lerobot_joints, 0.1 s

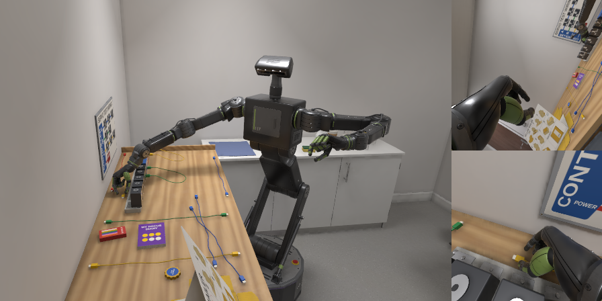R joints 59 41 -58 41 60 -36 55, 687 -453 27, 31 36 -88, 71 -71 -4, 13, tips 15 27 125, 15 67 126, 6 44 74, -10 40 66, -21 39 60. L joints 89 121 -91 128 -1 27 57, 369 368 328, 83 -18 -53, -28 70 -66, 6, tips 15 -32 124, 15 -63 125, 6 -43 74, -10 -40 66, -22 -39 59. Torso joints 441. Base. Camera 1538 770 781, -76 -54 -35, -59 81 3
{"right_j1.pos": 58.7, "right_j2.pos": 41.4, "right_j3.pos": -57.8, "right_j4.pos": 40.9, "right_j5.pos": 59.8, "right_j6.pos": -36.1, "right_j7.pos": 54.6, "right_grip.pos": 14, "right_thumb_x.pos": 15.0, "right_thumb_y.pos": 26.7, "right_thumb_z.pos": 124.6, "right_index_x.pos": 15.0, "right_index_y.pos": 66.6, "right_index_z.pos": 125.9, "right_middle_x.pos": 6.2, "right_middle_y.pos": 43.6, "right_middle_z.pos": 74.4, "right_ring_x.pos": -9.9, "right_ring_y.pos": 40.2, "right_ring_z.pos": 66.2, "right_little_x.pos": -20.9, "right_little_y.pos": 39.4, "right_little_z.pos": 59.8, "left_j1.pos": 89.1, "left_j2.pos": 121.3, "left_j3.pos": -91.1, "left_j4.pos": 128.3, "left_j5.pos": -0.7, "left_j6.pos": 27.1, "left_j7.pos": 57.4, "left_grip.pos": 7, "left_thumb_x.pos": 15.4, "left_thumb_y.pos": -31.7, "left_thumb_z.pos": 123.9, "left_index_x.pos": 15.2, "left_index_y.pos": -62.8, "left_index_z.pos": 125.4, "left_middle_x.pos": 6.3, "left_middle_y.pos": -43.3, "left_middle_z.pos": 74.0, "left_ring_x.pos": -9.9, "left_ring_y.pos": -40.4, "left_ring_z.pos": 65.8, "left_little_x.pos": -21.6, "left_little_y.pos": -39.0, "left_little_z.pos": 59.2, "t1.pos": 440.8, "forward.pos": 0.0, "left.pos": 0.0, "turn_left.pos": 0.0}

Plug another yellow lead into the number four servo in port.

{"right_j1.pos": 58.3, "right_j2.pos": 40.3, "right_j3.pos": -57.7, "right_j4.pos": 39.1, "right_j5.pos": 60.0, "right_j6.pos": -35.0, "right_j7.pos": 53.8, "right_grip.pos": 14, "right_thumb_x.pos": 15.1, "right_thumb_y.pos": 26.7, "right_thumb_z.pos": 124.5, "right_index_x.pos": 14.7, "right_index_y.pos": 67.0, "right_index_z.pos": 125.9, "right_middle_x.pos": 6.2, "right_middle_y.pos": 43.5, "right_middle_z.pos": 74.3, "right_ring_x.pos": -9.9, "right_ring_y.pos": 40.2, "right_ring_z.pos": 65.6, "right_little_x.pos": -20.6, "right_little_y.pos": 39.4, "right_little_z.pos": 60.0, "left_j1.pos": 89.1, "left_j2.pos": 121.3, "left_j3.pos": -91.1, "left_j4.pos": 128.3, "left_j5.pos": -0.7, "left_j6.pos": 27.1, "left_j7.pos": 57.4, "left_grip.pos": 7, "left_thumb_x.pos": 15.5, "left_thumb_y.pos": -31.5, "left_thumb_z.pos": 124.0, "left_index_x.pos": 14.9, "left_index_y.pos": -62.6, "left_index_z.pos": 125.3, "left_middle_x.pos": 6.0, "left_middle_y.pos": -44.0, "left_middle_z.pos": 73.8, "left_ring_x.pos": -9.9, "left_ring_y.pos": -40.2, "left_ring_z.pos": 64.9, "left_little_x.pos": -21.4, "left_little_y.pos": -39.0, "left_little_z.pos": 59.3, "t1.pos": 440.8, "forward.pos": 0.0, "left.pos": 0.1, "turn_left.pos": 0.0}
